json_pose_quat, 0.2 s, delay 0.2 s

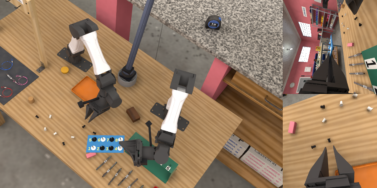R 326 -8 41, 47 -8 -88, -18 -98 0, 21. L 380 216 154, 50 -85 -15, -8 12 -99, 3. Camera 929 503 1534, -49 -22 -84, -54 84 10
{"right": {"position": [0.326, -0.008, 0.041], "rotation": [0.020, 0.966, -0.086, 0.245], "gripper": 0.021}, "left": {"position": [0.380, 0.216, 0.154], "rotation": [0.168, -0.203, 0.730, -0.631], "gripper": 0.003}}

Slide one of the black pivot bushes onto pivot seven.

{"right": {"position": [0.347, -0.008, 0.023], "rotation": [0.014, 0.965, -0.084, 0.249]}, "left": {"gripper": 0.000}}
